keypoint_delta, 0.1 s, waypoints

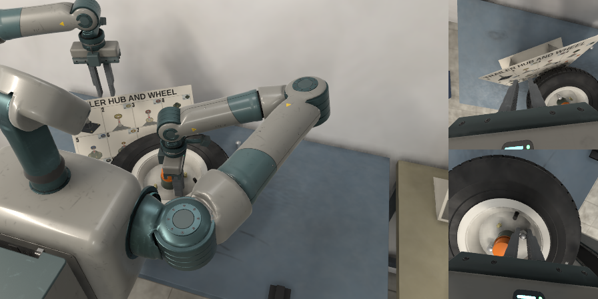R -128 928 731, 0 100 0, -6 0 -100, 18. L -365 763 985, 0 100 0, 100 0 6, 27. Base. Camera 1086, 0 72 69, 100 -1 0

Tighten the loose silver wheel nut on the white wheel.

R498501495512499476489499523 L500500500499500501499500501 B500501500
